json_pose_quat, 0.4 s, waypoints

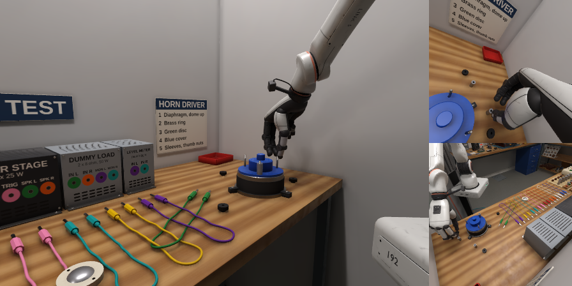R 245 -539 897, 0 0 -100, 30 -95 0, 21, tips 21 45 176, 34 88 178, 9 88 178, -14 57 94, -31 56 85. Base. Camera 422 260 1038, 4 -99 -14, -100 -4 0
{"arm": {"position": [0.245, -0.539, 0.897], "rotation": [0.002, -0.988, -0.152, -0.002], "gripper": 0.021, "thumb": [0.021, 0.045, 0.176], "index": [0.034, 0.088, 0.178], "middle": [0.009, 0.088, 0.178], "ring": [-0.014, 0.057, 0.094], "little": [-0.031, 0.056, 0.085]}, "base": [0.000, 0.000, 0.000]}

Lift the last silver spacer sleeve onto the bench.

{"arm": {"position": [0.258, -0.521, 0.930], "rotation": [0.005, -0.999, 0.049, 0.001], "middle": [0.009, 0.089, 0.178], "little": [-0.030, 0.056, 0.085]}}
